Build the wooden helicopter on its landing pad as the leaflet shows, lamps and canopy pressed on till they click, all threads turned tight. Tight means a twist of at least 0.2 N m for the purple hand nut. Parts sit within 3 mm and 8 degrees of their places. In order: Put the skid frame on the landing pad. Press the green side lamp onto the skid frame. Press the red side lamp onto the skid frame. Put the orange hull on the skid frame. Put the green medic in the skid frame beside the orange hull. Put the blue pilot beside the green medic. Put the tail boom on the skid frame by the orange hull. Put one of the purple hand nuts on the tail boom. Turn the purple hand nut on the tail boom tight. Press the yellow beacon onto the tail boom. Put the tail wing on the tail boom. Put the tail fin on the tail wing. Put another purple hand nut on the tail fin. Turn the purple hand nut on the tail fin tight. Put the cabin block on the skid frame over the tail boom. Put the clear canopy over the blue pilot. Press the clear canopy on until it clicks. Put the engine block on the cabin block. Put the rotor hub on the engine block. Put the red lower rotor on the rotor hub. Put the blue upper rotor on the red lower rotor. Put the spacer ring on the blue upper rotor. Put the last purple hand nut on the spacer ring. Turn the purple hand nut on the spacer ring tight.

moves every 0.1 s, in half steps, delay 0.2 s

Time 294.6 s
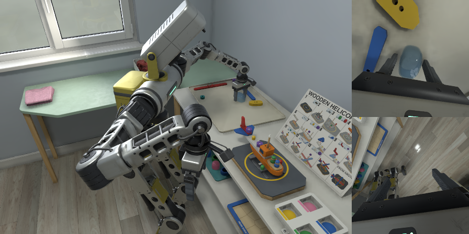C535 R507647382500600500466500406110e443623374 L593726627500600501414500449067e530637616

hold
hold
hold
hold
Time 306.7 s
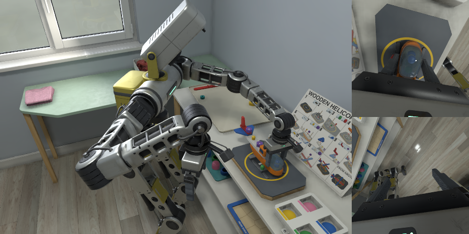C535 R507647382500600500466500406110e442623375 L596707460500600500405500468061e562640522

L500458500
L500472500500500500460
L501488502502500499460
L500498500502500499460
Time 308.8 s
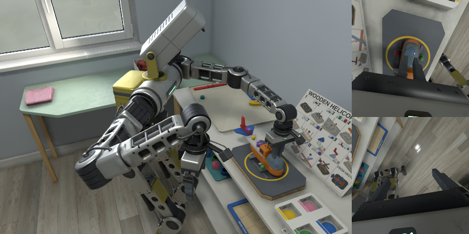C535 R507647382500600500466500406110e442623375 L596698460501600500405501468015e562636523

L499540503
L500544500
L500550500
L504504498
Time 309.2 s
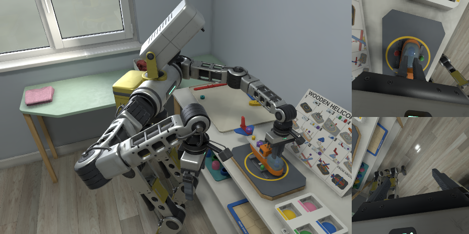C535 R506647382500600500466500406110e442623375 L596698460501600500405501468015e562636523

L502504499
hold
hold
hold
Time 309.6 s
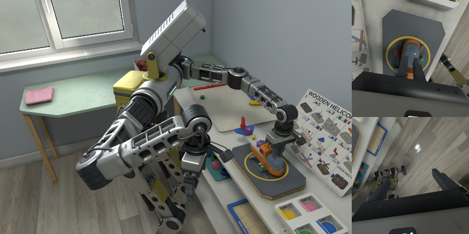C535 R507647381500600500466500406110e442623374 L597698460500600501405500468015e562636522

hold
L496502502
R500502500 L496500502
hold
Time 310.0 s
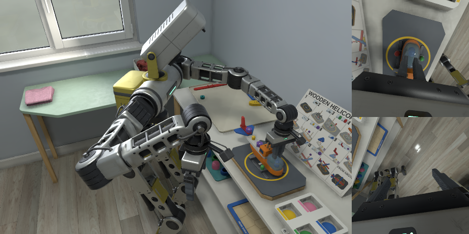C535 R507647382500600500466500406110e442623375 L597698460500600500405500468015e562636522

hold
hold
L500482500
L501460502
L501432502
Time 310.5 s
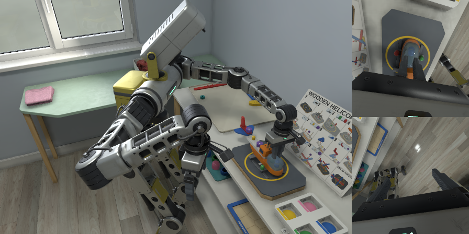C535 R507647382500600500466500406110e442623375 L596698460500600500405500468015e562636523

L501416506500500500540
L503414528500500500540e509450531
L506426557500502500540
L511456586501504502540
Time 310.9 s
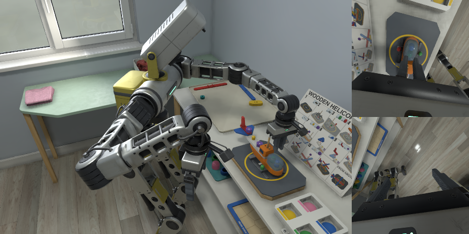C535 R507647382500600500466500406110e442623375 L596685461500600500405500468017e563630524

L513486603501506502540
L514504609500508500516
L514508609500508500500e505498605
L513512607501506502500
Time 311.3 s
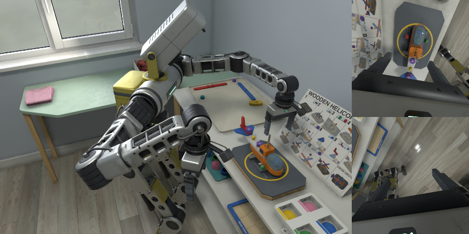C535 R507647382500600500466500406110e442623375 L598675477500600500405500470097e567624541

L513514607501506502500
L513520607501508502500
L512522606500508500500
L514526605500506500500
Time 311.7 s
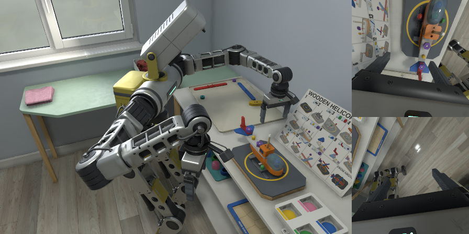C535 R507647382500600500466500406110e442623375 L601677500500600500403500475102e567625563

L514530605500506500500e473508576
L511534604501508502500
L513532603500508500500
L513534603500506500500
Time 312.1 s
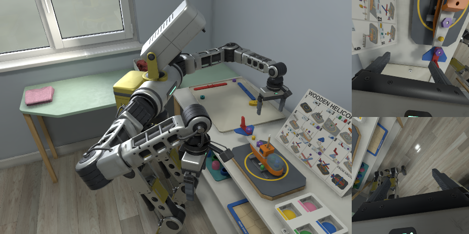C535 R507647382500600500466500406110e442623375 L604683523500600500402500481102e562628581

L513532603500506500500
L511532604503508501500
L514532605502508499500
L514532605500506500500
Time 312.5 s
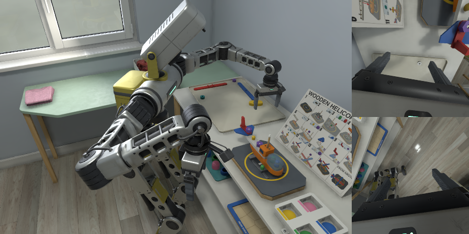C535 R507647382500600500466500406110e442623375 L606690545500600499401500486102e555631594

L514532605500506500500e470504535
L513532603500508500500e474500529
L513532603500508500500
L511532604500506500500
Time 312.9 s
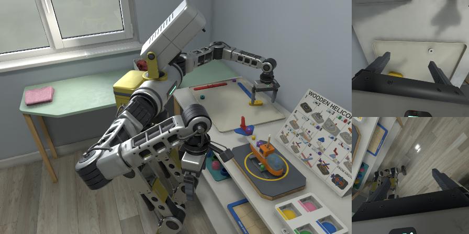C535 R507647382500600500466500406110e442623375 L609697567500600500400500491102e548633603

L511534604502506499500
L512534601502508499500
L512530597500508500500
L510526584500506500500
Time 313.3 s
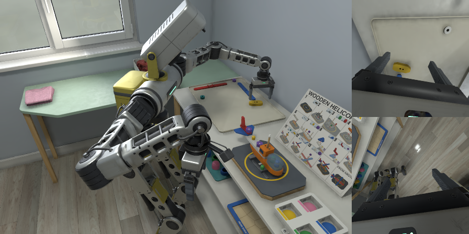C535 R507647382500600500466500406110e442623375 L612704589499600500400499496102e544635607

L510522569
L507516550502504499500
L505510533
L503504514
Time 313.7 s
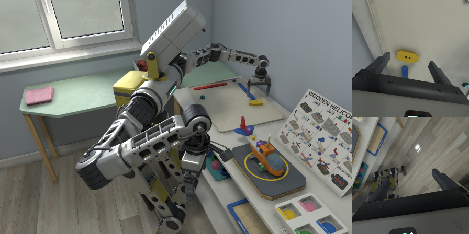C535 R507647382500600500466500406110e442623375 L614709607499600500400499501102e544638606

hold
L500500500
hold
hold
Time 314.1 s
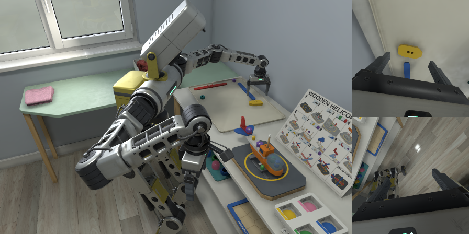C535 R507647382500600500466500406110e442623375 L615711612500600500400500502102e545639605

L500514500500500500497
L499530498500498500497
L501548497
L501556497
L500552500
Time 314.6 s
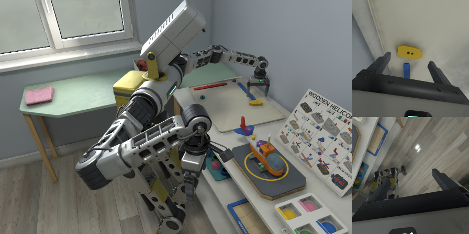C535 R507647382500600500466500406110e442623375 L615714612500600500400500502099e546640605

L500540500
L500528500e508508489
L499522498e505502491
L500512500499500498500
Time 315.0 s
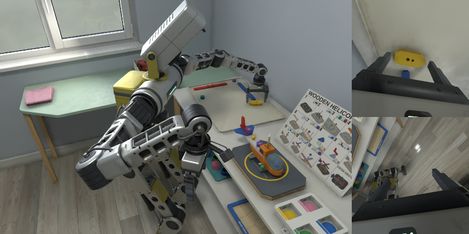C535 R507647382500600500466500406110e442623375 L615724611500600500400500501099e548645602

hold
hold
hold
L500498500500500500460
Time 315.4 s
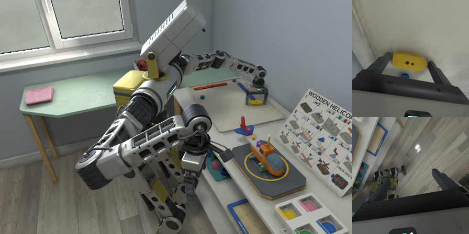C535 R507647382500600500466500406110e442623375 L614727611500600500400500501099e548645601

L500498500500500500460
L500500500500500500460
L500500500500500500490
L500500500500500500490
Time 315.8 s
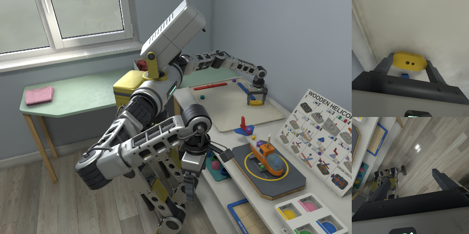C535 R507647382500600500466500406110e442623375 L614727611500600500400500501081e548645601

L500500500500500500490
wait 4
L499492485500494500500
L496482464500486500500
L491468442500474500500
L486458422500466500500
L484452410498462501500
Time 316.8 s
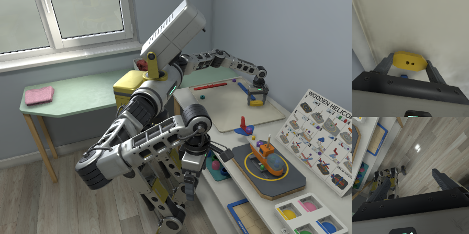C535 R507647382500600500466500406110e442623375 L614725608500600500400500496081e547643602

L483450403498460501500
L485450402499458503500
L485450402501456502500
L484448401500458500500e514482488
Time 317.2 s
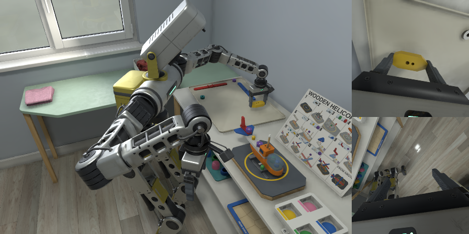C535 R507647382500600500466500406110e442623374 L611716590501600500405501470081e544639606

L483448402500458500500e519480484
L483450403498458501500e522480480
L483452403498458501500e524488472
L483450403498456501500e529490468
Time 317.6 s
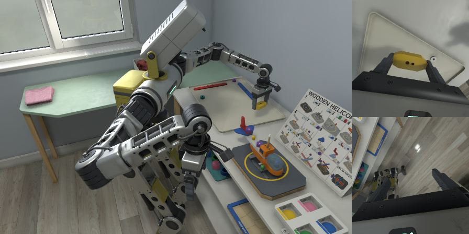C535 R507647382500600500466500406110e442623375 L608705569500600500418501443081e547635604

L483450403500456500500e531486463
L485450402500458500500e532482457
L485450402500458500500e532478453
L483450403498458501500
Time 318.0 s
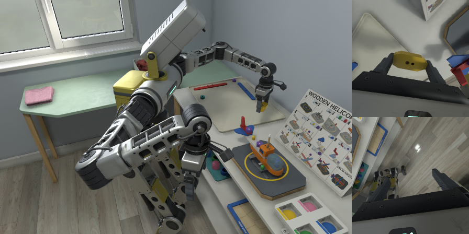C535 R507647382500600500466500406110e442623375 L604694548500600500440500420081e552632598

L483450402498458501500
L484454401500458500500
L485458398500458500500
L485464398500458500500
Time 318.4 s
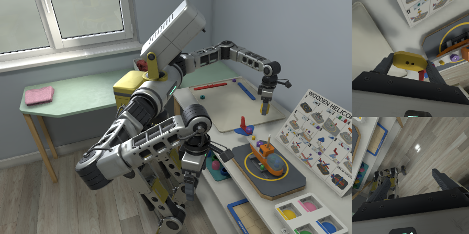C535 R507647382500600500466500406110e442623375 L601684527500600500467500406081e560628586

L483470397498458501500e523478420
L481478393498458501500
L483484393499458498500
L483492394499460498500
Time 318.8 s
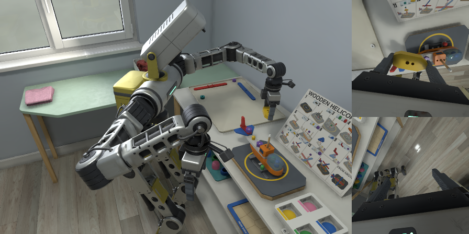C535 R507647382500600500466500406110e442623375 L597676506500600500497500400081e565624570

L484496401500462500500
L487504415500472500500
L489510432499484498500e496498437
L493516459
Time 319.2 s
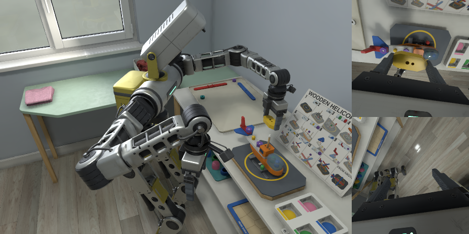C535 R507647382500600500466500406110e442623374 L594673483500600500526500404081e567622550

L497518479
L501514493498500501500
hold
hold
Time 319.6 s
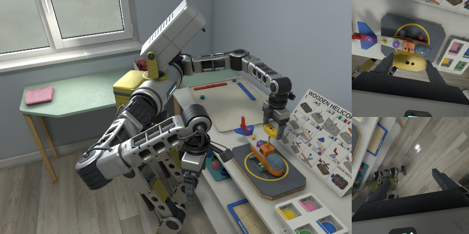C535 R507647382500600500466500406110e442623375 L592676473501600500533500406081e567623541

L498500501
hold
hold
hold
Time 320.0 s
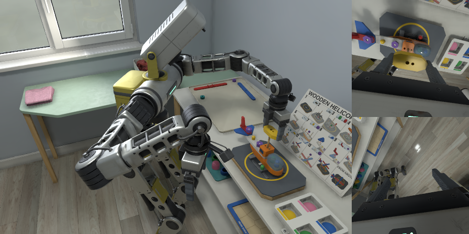C535 R507647382500600500466500406110e442623375 L592677473500600499533499406081e567623541

hold
L498500501500498500500
L498502501500496500500
L498506501
L500510500
L500512500
L500512500
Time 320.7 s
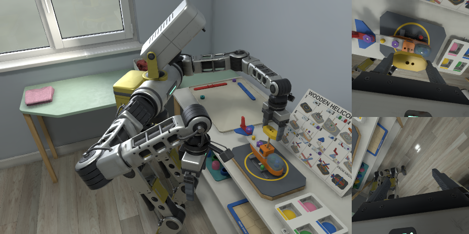C535 R507647382500600500466500406110e442623375 L592678473500600499535499406081e567623541

L500512500
L500512500
L500512500
L500512500
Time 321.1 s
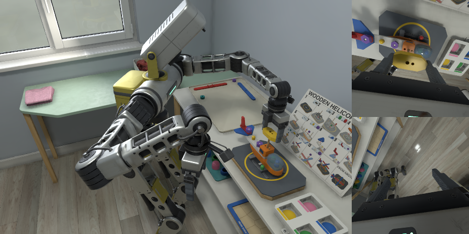C535 R507647382500600500466500406110e442623375 L592680473500600499535499406081e567625541

L500512500
L500512500
hold
L500500500
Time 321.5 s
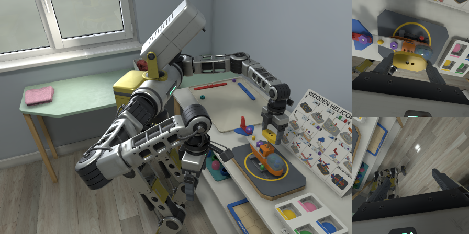C535 R507647382500600500466500406110e442623375 L592682473500600499535499406081e567626541

hold
hold
hold
hold
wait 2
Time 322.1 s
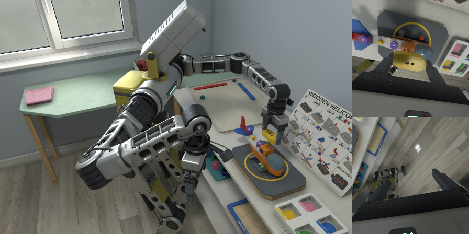C535 R507647382500600500466500406110e442623375 L592682473500600499535499406081e567626541

L501500497
L503500496
L502500499
L503502501
L501502502
L497500504
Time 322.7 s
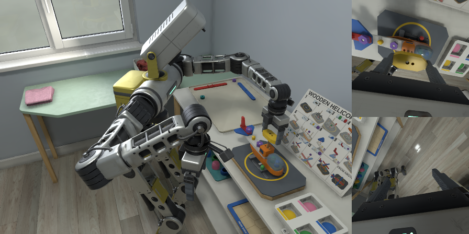C535 R507647382500600500466500406110e442623375 L592682473500600499535499406081e567626540

hold
L496500500
L496500497
hold
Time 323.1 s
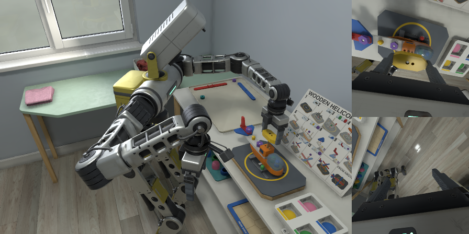C535 R507647382500600500466500406110e442623375 L592683473500600499535499406081e567626541

L498500496
L500500496
L502500499
hold
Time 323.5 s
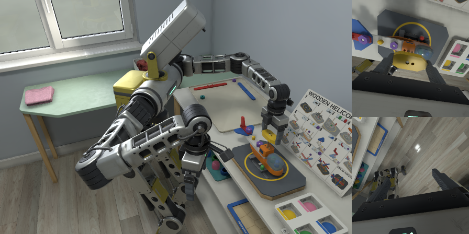C535 R507647382500600500466500406110e442623375 L592683473500600500535499406081e567626541

L501502502
hold
L500502500
L500502500
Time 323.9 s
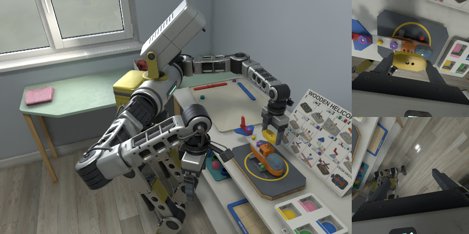C535 R507647382500600500466500406110e442623375 L592683473500600499535499406081e567626541

L500504500
L500504500
hold
hold
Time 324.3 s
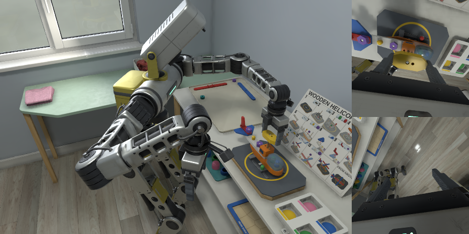C535 R507647382500600500466500406110e442623375 L592684473500600499535499406081e567627541

L500512500
L500524500
L500536500
L500538500
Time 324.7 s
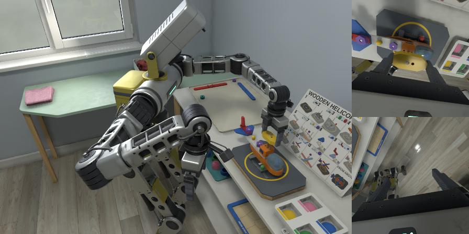C535 R507647382500600500466500406110e442623375 L592685473500600499535499406081e567627541

L500532500
L500522500
L500510500
hold
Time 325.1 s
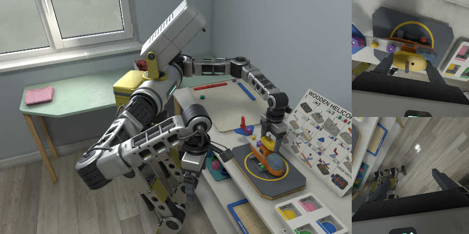C535 R507647382500600500466500406110e442623375 L592692473500600500535500406081e567631541

L500500500
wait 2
L500504500
L500510500
L500512500
